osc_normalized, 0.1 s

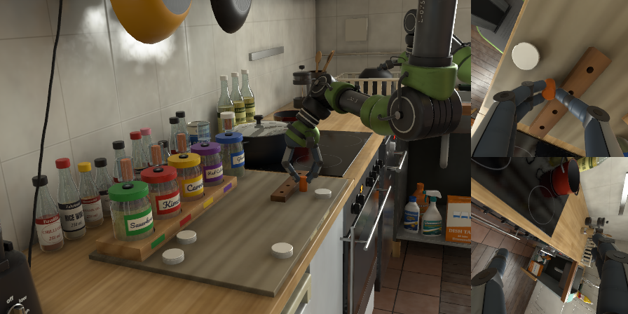R 352 -424 229, 61 -44 -65, 53 -38 76, 126, tips 0 -75 146, 12 74 147, -12 74 147. L 436 52 49, 0 0 -100, 80 61 0, 13, tips 0 16 145, 12 -13 146, -12 -14 147. Base. Camera -113 1100 460, 57 -77 -28, -81 -58 -6

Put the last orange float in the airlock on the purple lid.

[0.000, 0.000, 0.000, 0.000, 0.000, 0.000, -1.00, 0.000, 0.000, 0.000, 0.000, 0.000, 0.000, 0.000, 0.000, 0.000, 0.000, 0.001, 0.004, 0.000, 0.000, 0.000, 1.00, 0.000, 0.000, 0.000, 0.000, 0.000, 0.000, 0.000, 0.000, 0.000, 0.000, 0.000, 0.000]
